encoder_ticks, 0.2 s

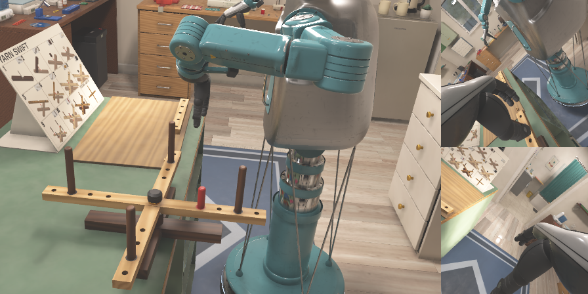R joints 44 124 -49 138 79 -33 38, 348 -419 1016, 0 0 -100, 100 0 0, 96, tips 15 -12 123, 21 106 124, 4 106 125. L joints 83 110 -73 117 131 -81 -77, 277 419 1026, 0 2 -100, -13 99 1, 51, tips 15 -14 125, 24 -79 126, 6 -80 125. Torso joints 290. Base. Camera 75 1348 1436, 14 -88 -46, -98 -19 8
2553,3457,1489,3620,2950,1671,2482,96,15,-12,123,21,106,124,4,106,125,2991,3298,1223,3384,3538,1127,1173,51,15,-14,125,24,-79,126,6,-80,125,290,0,0,2048

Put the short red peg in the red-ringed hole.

2553,3457,1489,3620,2951,1672,2481,96,15,-12,123,21,106,124,4,106,125,2984,3235,1265,3453,3520,1183,1298,51,15,-14,125,24,-79,126,6,-80,125,290,0,0,2048
